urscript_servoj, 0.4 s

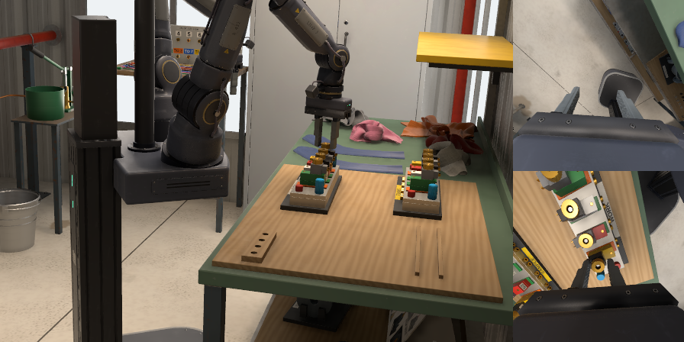R joints -20 17 -25 115 -17 50 150, 387 -253 129, 0 0 -100, -60 80 1, 32. L joints 26 2 7 115 -23 58 3, 336 360 168, 0 0 -100, 18 -98 0, 70. Torso joints 540. Base. Camera -491 -1883 562, 37 89 -27, 93 -38 4
servoj([-0.3412, 0.2905, -0.4385, 2.0106, -0.2959, 0.8642, 2.6135]) # right
rq_move(180) # right
servoj([0.4587, 0.0405, 0.1276, 2.0021, -0.4016, 1.0192, 0.0482]) # left
rq_move(93) # left
set_torso([0.540])
set_base([0.000, 0.000, 0.0000])

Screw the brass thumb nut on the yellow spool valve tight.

servoj([-0.2096, 0.2753, -0.2817, 2.0118, -0.3579, 0.8759, 1.7462]) # right
set_base([0.000, 0.000, -0.0004])
